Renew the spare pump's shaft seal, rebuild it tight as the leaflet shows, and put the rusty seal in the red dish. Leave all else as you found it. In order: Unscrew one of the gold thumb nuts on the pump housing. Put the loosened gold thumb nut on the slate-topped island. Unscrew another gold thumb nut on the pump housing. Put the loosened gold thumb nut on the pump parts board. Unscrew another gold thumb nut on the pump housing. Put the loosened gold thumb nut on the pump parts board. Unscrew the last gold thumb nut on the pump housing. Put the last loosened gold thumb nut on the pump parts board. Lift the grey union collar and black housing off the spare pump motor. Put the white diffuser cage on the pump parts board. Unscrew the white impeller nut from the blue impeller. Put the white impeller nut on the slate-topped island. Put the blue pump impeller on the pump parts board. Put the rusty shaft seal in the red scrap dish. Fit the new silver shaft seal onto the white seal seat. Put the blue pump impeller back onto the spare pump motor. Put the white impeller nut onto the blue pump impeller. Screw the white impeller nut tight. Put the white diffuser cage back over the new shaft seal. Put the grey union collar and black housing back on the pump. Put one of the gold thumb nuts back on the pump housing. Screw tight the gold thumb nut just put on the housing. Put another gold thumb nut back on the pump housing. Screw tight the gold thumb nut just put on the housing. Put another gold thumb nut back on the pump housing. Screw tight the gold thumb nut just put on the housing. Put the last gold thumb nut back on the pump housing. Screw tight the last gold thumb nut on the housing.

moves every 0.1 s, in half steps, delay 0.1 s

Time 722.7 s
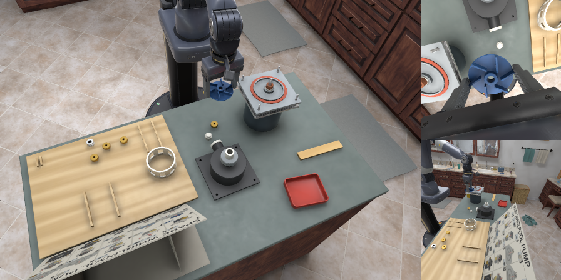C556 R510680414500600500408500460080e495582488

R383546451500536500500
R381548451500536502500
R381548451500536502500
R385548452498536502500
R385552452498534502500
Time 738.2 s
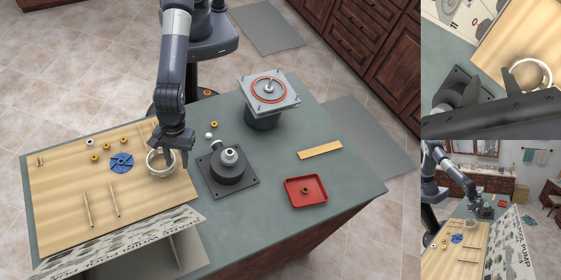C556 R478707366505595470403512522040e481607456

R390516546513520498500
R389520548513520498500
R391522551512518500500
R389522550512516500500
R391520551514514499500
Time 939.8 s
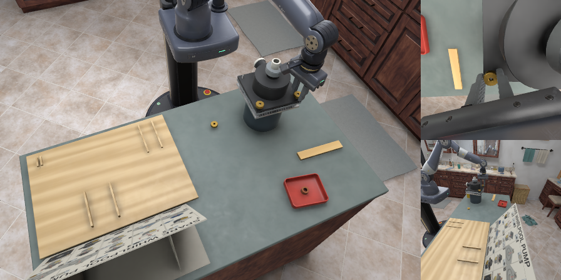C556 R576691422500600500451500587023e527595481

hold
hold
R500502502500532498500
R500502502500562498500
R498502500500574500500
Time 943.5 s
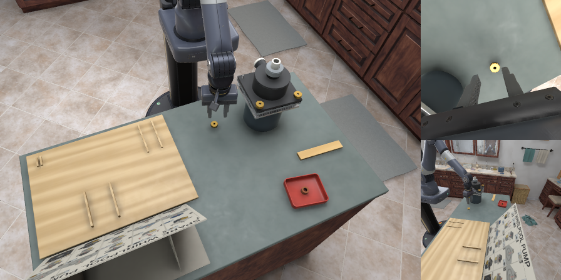C556 R512715419500600500401500488042e499592472

R495526513
R499508506500498500500
hold
hold
hold
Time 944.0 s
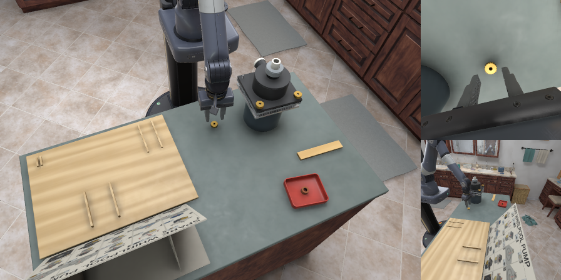C556 R510722422500600500402500480042e500594470

hold
R500500500
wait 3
R500522502
R500544502
R500552500
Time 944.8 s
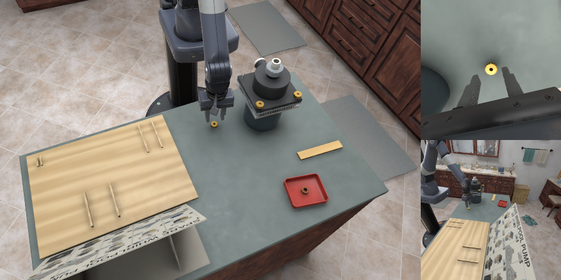C556 R511725422500600500402500480042e500597467

R500544500
R500524502
hold
R498498502
R498500502500498500460
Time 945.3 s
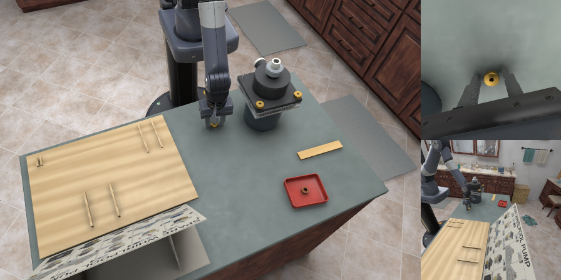C556 R511733422500600500402500480042e501600463

R498500502500498500460
R500498502500500500461
hold
hold
hold
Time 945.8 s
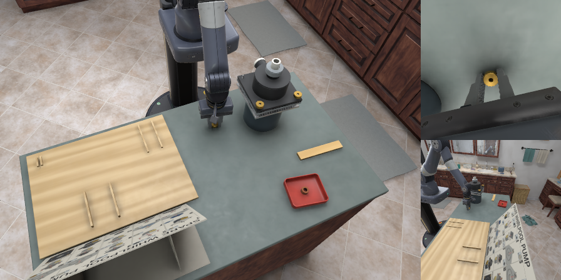C556 R511733422500600500402500480025e501600463

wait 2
R496480499500490500500
R494458497500474500500
R487432493500450500500
R482416488500426500500
R486412489500410500500
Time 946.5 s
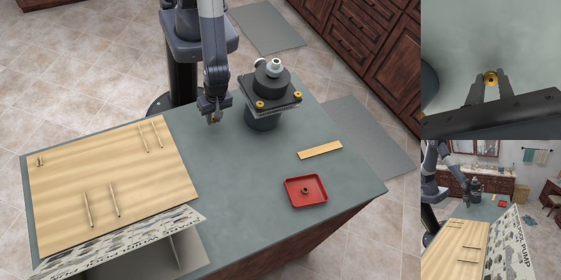C556 R508720420500600500415500447025e498593470

R495412493500400500500
R504420499500396502500
R512426502500394502500
R519434508500394500500
R522438512500394500500
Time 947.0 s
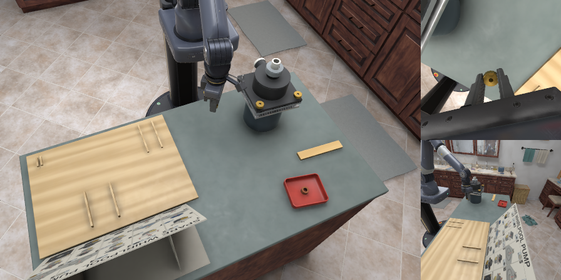C556 R510699419500600500496500400025e497585482

R525442517500396500500
R529444520500396500500
R532448524502396500500
R537450529502394500500
R544454539500396500500
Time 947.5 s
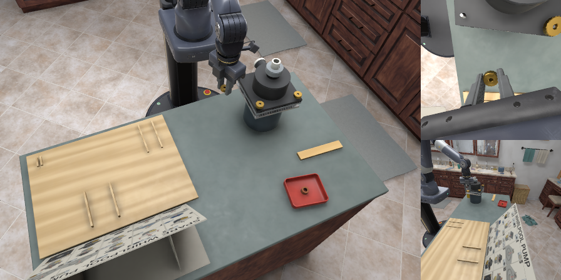C556 R518686424500600500574500433025e498580491

R549458552500396498500
R551474563500404498500
R551488567500416500500
R541500554500438500500
R525504539502460500500
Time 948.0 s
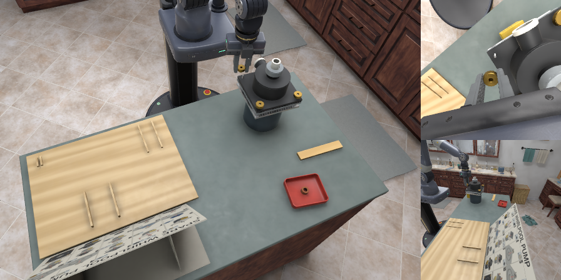C556 R532679441500600499598500519025e499576505

R510504520502482498500
R503500507500494498500
hold
hold
R498520500
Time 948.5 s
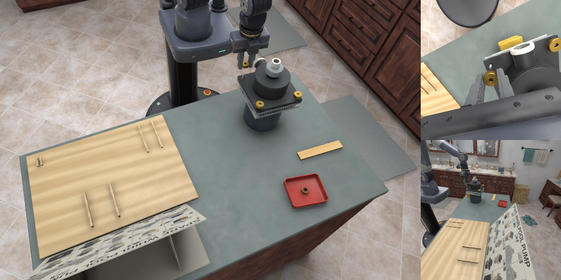C556 R533679443500600500596500527025e499576507

R498540500
R498542500
R500536502
R500530502
R498524502
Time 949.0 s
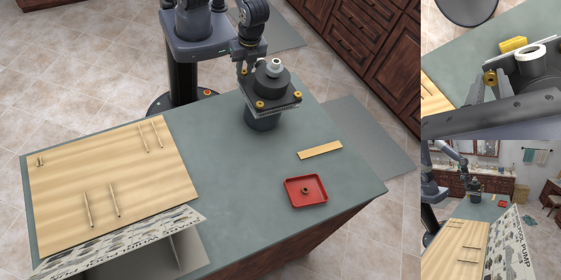C556 R533689443500600500596500527025e502577501

R498512500
hold
hold
R500504500500550500500
R500504500500600500500
R500504500500618500500
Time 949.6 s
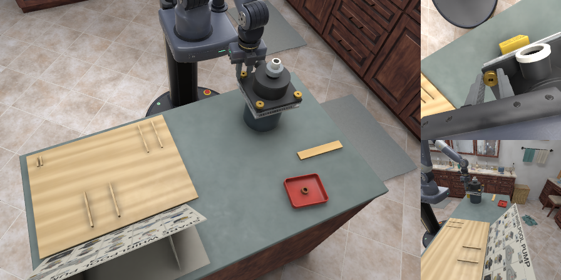C556 R533690443500600500600500502025e502578501

R500504500500620500500
R500504500500622498500
R500504500500622498500
R500504500500622500500
R500504500500620500500
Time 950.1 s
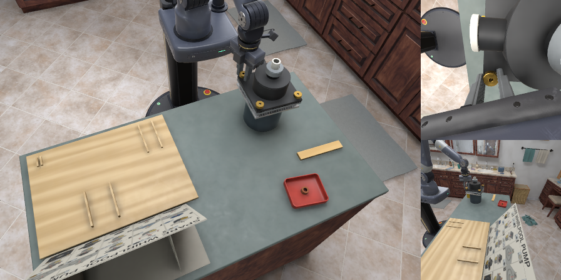C556 R533690443500600500555500417025e502578500

R500504500500622500500
R500504500500622500500
R500504500500622500500
R500504500500622500500
R500504500500622500500
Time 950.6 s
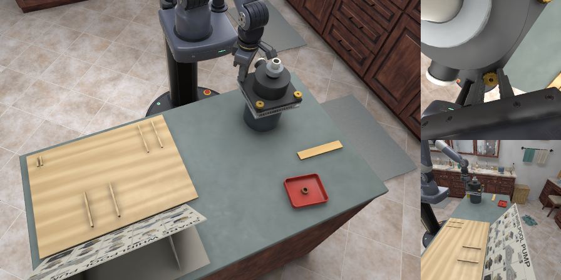C556 R533690443500600500449500414025e502578500

R500504500500624500500
R500504500500622500500
R500504500500620500500
R500504500500620500500
R500504500500624500500
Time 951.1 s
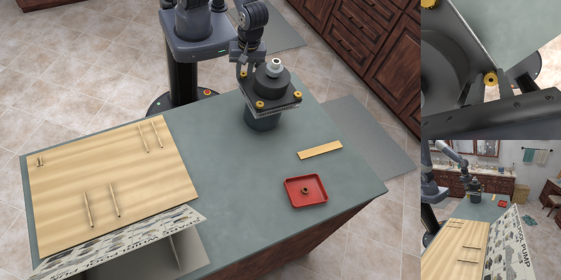C556 R533690443500600500402500519025e502578500

R500504500500624500500
R500502500500622500500
R500502500500622500500
R500502500500622500500
R500502500500622500500
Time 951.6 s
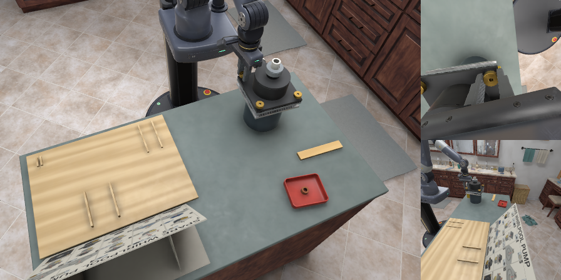C556 R533690443500600500475500597025e502578501

R500502500500622500500
R500502500500622500500
R500502500500614500500
R500502500500572500500
R500502500500526500500
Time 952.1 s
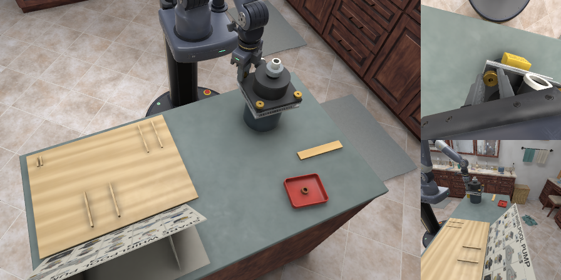C556 R533690443500600500572500569025e502578500

hold
hold
R500502500500500500510
hold
hold
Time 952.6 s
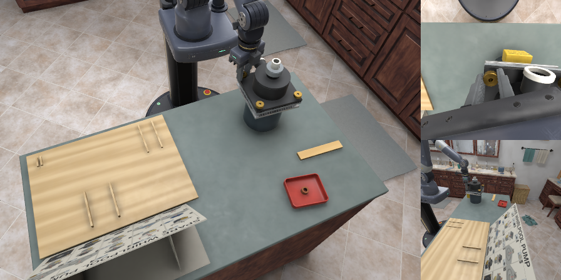C556 R533691443500600500575500566032e502578500

hold
R498498500500492500500
R498498500500452500500
R498496502500406500500
R498494502500384500500
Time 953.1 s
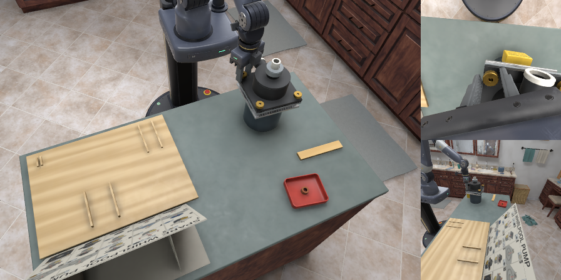C556 R533691443500600500557500582035e502578500

R500494500500380500500
R500496500500382500500
R498498500500380500500
R498498502500380500500
R498498502500382500500
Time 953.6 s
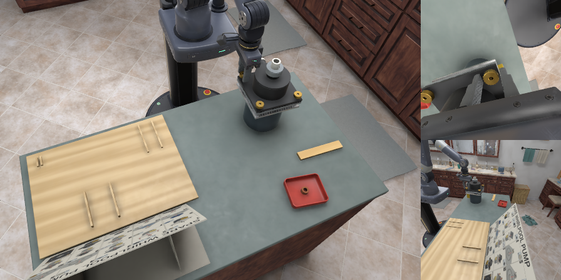C556 R533690443500600500451500587035e502577501

R500500500502380500500
R498500500502378500500
R498500500500378500500
R498500502500380500500
R500500502500382500500
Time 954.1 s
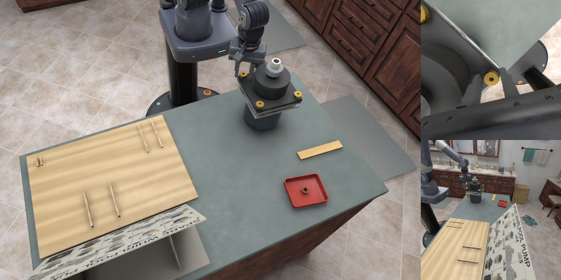C556 R533690443500600500400500493035e502578501

R500498500500382500500
R498498500500380500500
R498498500500378500500
R498500502500382500500
R500500502500380500500
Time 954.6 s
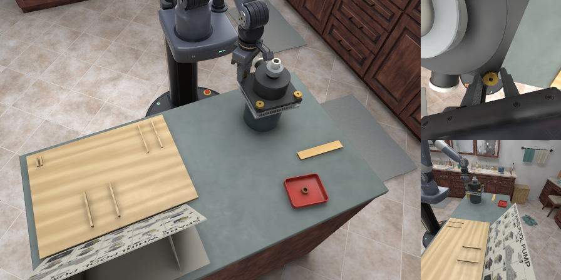C556 R533690443500600500463500407035e502577501

R500500500500380500500
R498498500500380500500
R498498502500380500500
R498500502500380500500
R500500500500380500500
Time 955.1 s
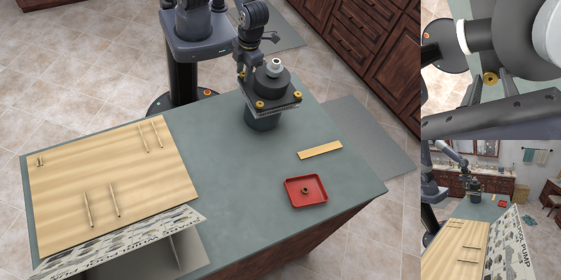C556 R533690443500600500559500419035e502577501

R498500500500382500500
R498500502500378500500
R498500502500388500466
R500498500498432500500
R500498500498474500500
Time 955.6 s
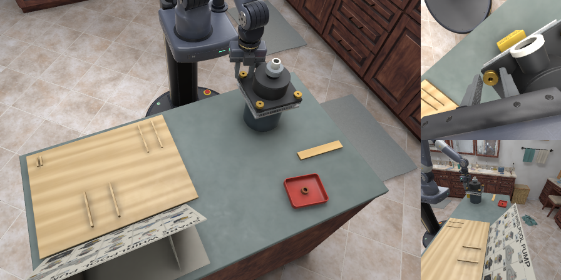C556 R533690443500600500599500516033e502578501

hold
R500498502500508500500
R500500502500550500500
R500502502500596498500
R500502502500618498500
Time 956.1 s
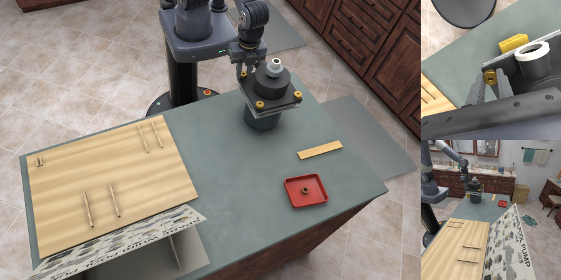C556 R533690443500600500599500512023e502577501

R500504502500622500500
R500504502500622500500
R500504500500622498500
R500504500500622498500
R502504500500624500500
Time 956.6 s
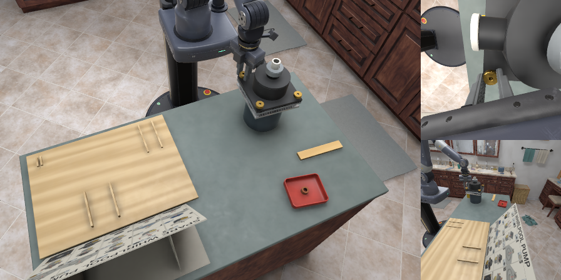C556 R533690443500600500546500411023e502578501

R502504500500622500500
R502504500498620498500
R502504500498624500500
R500504500500624500500
R500504498500622500500
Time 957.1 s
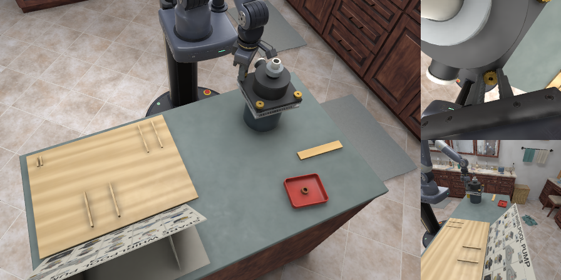C556 R533690443500600500440500420023e502578501

R500504498498620500500
R500504498498620500500
R500504498498622500500
R500504498498622500500
R500502498500624500500
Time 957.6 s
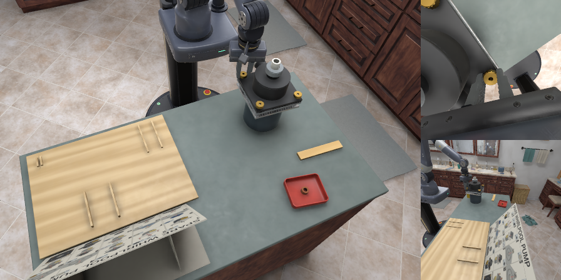C556 R533690443500600500402500518023e502578501

R500502498500624500500
R498502498498624500500
R498502498498622500500
R498502500498622500500
R498502500498622500500
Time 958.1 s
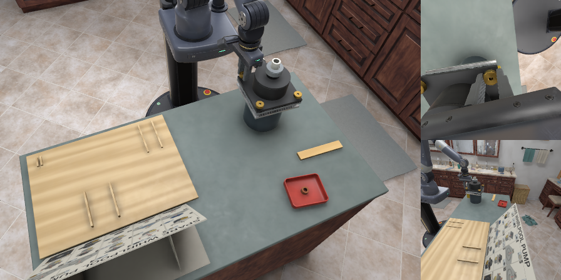C556 R533690443500600500475500597023e502578501

R498502500500622500500
R498502500500622500500
R498502500500614500500
R498502500500574500500
hold
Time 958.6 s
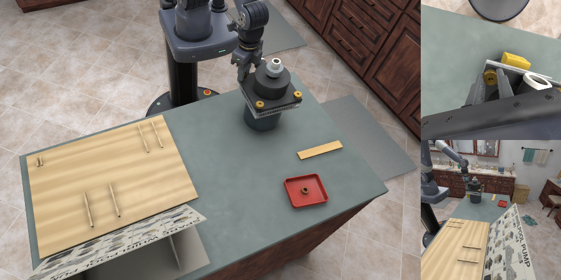C556 R533690443500600500567500574023e502578501

R498502500500506500500
hold
R500502500500502500511
hold
hold
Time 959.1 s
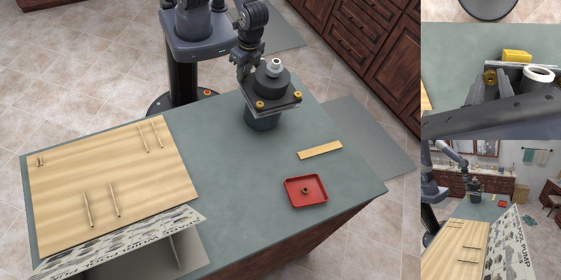C556 R533690443500600500575500566034e502578500

R498500502
R498500502500492500500
R498498502500450500500
R498496500500406500500
R498496500500384500500
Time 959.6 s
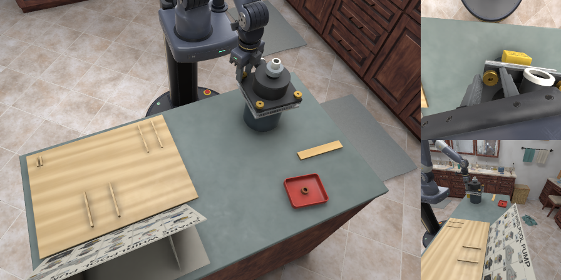C556 R533690443500600500556500583034e502578500

R498498502500382500500
R500498502500382500500
R500498500500378500500
R498500500500378500500
R498500502500380500500
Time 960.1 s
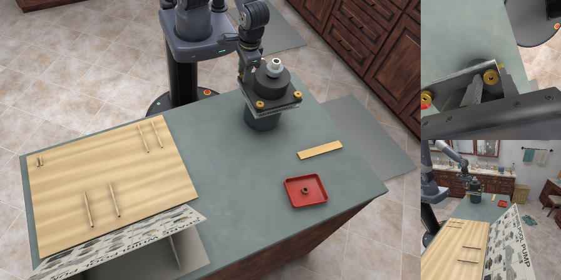C556 R533690443500600500451500587034e502578501

R498500502500382500500
R498498500500382500500
R498498500500380500500
R500500500500380500500
R500500502502380500500
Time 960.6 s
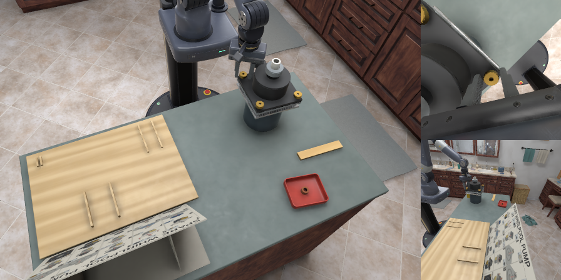C556 R533690443500600499400500504034e502577501

R498500502502380500500
R498498500500380500500
R498500500500380500500
R500500502500380500500
R498500502500380500500
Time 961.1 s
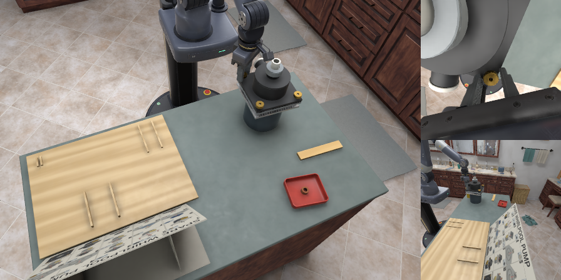C556 R533690443500600500463500407034e502578501

R498498500500380500500
R498498500500382500500
R500500500500382500500
R500500502500378500500
R498498502500380500500
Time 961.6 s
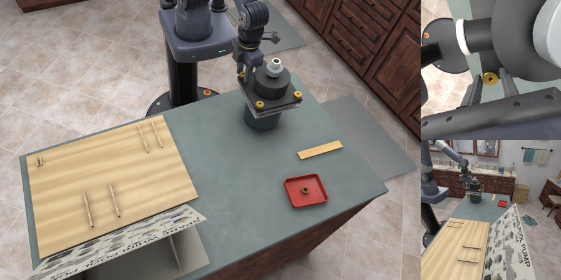C556 R533690443500600500559500419034e502578501

R498498502500380500500
R498500500500378500500
R500500500500386500466
R498498500500430500500
R498498502500474500500
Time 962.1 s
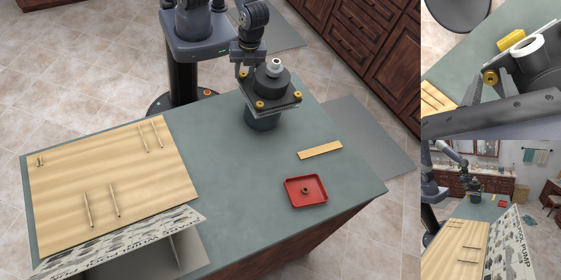C556 R533690443500600500597500522028e502578501

hold
R500500500500508498500
R500500500500550498500
R500502500500596500500
R500502500498618500500
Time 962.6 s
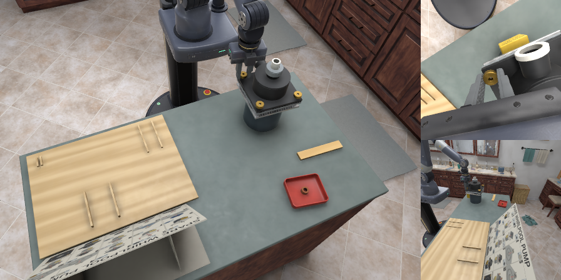C556 R533690443500600500600500503025e502578500

R500504500498622500500
R500504500500620500500
R500504500500622498500
R500504500500622498500
R500504500500620500500
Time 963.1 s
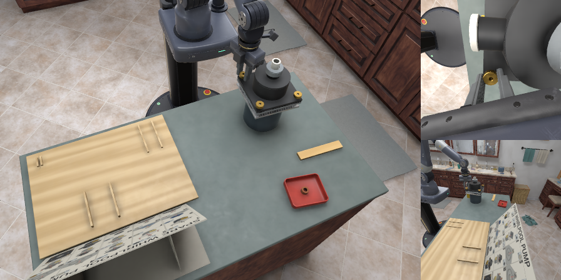C556 R533690443500600500545500411025e502578501

R500504500500620500500
R500504500498618500500
R500504500498622500500
R500504500498622500500
R500504500500622498500
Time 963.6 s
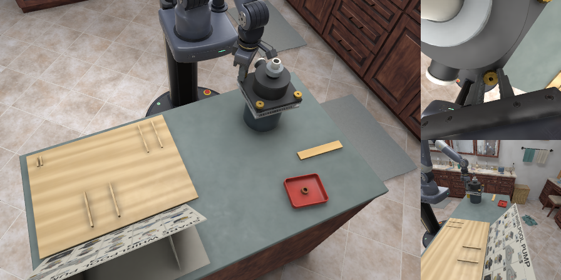C556 R533690443500600500439500420025e502578501

R500504500500620498500
R500504500500620500500
R500504498500620500500
R500504498498622500500
R500504498498620500500
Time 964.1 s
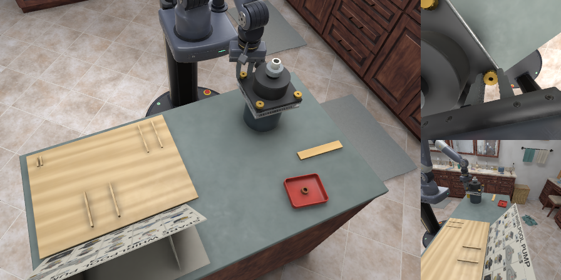C556 R533690443500600500402500520025e502578501

R500504500500620500500
R500502500500620500500
R500502500500620500500
R500502500500620500500
R498502500500620500500
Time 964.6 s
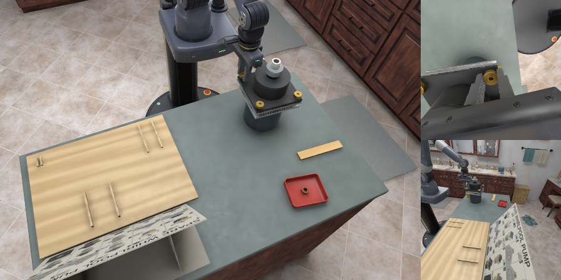C556 R533690443500600500475500597025e502578500

R498502500498622500500
R500502500498620500500
R500502500500614500500
R500502500500572500500
hold
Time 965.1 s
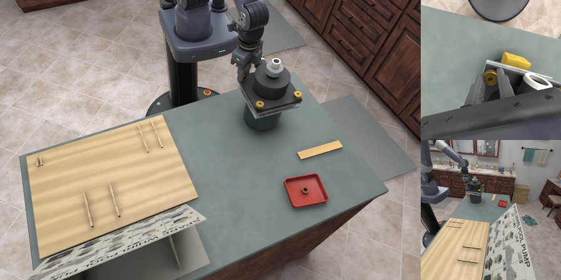C556 R533690443500600500572500569025e502578500

R500502500500504500500
hold
R500502500498500500510
hold
hold
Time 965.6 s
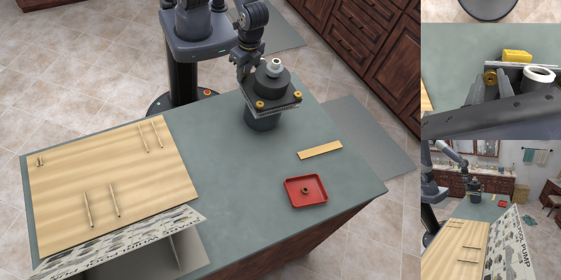C556 R533690443500600500576500565027e502578500

R498500502
R498500502500492500500
R498498502500450500500
R498498500500406500500
R498496500500382500500
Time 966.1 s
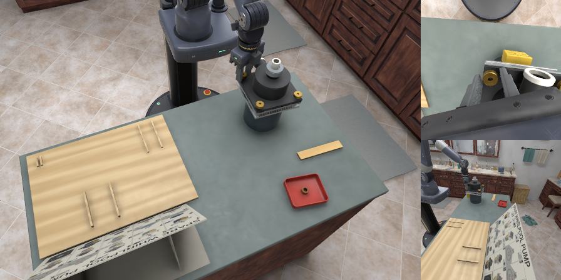C556 R533691443500600500565500576035e502578501

R498498500500378500500
R498498502500378500500
R500498502500382500500
R500498502500380500500
R498500500500378500500
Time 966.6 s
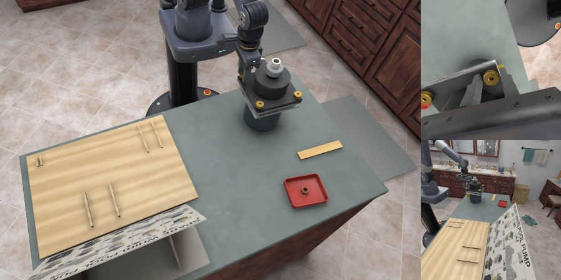C556 R533690443500600500452500587035e502578501

R498500500500378502500
R498500500500380502500
R500498502500382500500
R498498502500382500500
R498500500500380500500
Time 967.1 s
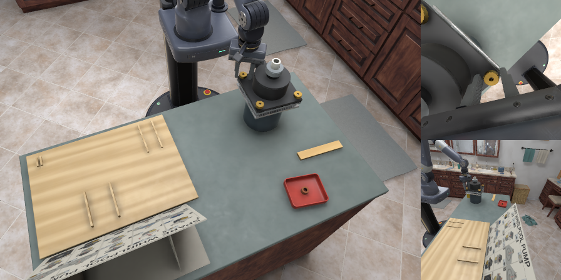C556 R533690443500600500400500493035e502577501

R498500500502380500500
R500500500500380500500
R500500502500380500500
R498498502500378500500
R498498500500380500500
